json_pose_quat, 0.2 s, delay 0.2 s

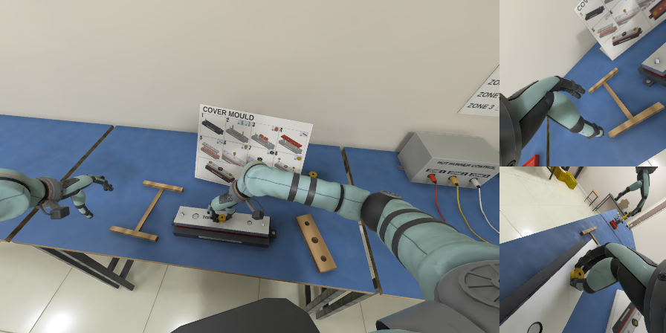R 420 -35 71, 0 4 -100, 25 97 3, 17, tips 13 25 104, 21 54 105, 5 55 105. L 500 275 172, 1 -7 -100, -92 39 -4, 70, tips 13 2 104, 20 -81 105, 5 -81 106. Base. Head -16 45. Camera 99 -21 649, 64 -19 -74, -27 -96 2
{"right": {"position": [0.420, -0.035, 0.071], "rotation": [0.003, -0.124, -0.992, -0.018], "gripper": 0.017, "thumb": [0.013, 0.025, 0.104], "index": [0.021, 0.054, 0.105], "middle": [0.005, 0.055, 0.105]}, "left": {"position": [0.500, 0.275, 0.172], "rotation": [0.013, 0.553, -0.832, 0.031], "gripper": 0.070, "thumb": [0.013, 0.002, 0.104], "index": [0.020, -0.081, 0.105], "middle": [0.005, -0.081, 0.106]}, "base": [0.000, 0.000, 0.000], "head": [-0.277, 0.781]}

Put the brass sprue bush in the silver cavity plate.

{"right": {"rotation": [0.004, -0.125, -0.992, -0.016], "gripper": 0.020, "thumb": [0.012, 0.023, 0.104], "index": [0.020, 0.056, 0.105], "middle": [0.005, 0.057, 0.105]}, "left": {"position": [0.500, 0.275, 0.171], "rotation": [0.013, 0.553, -0.832, 0.030]}}
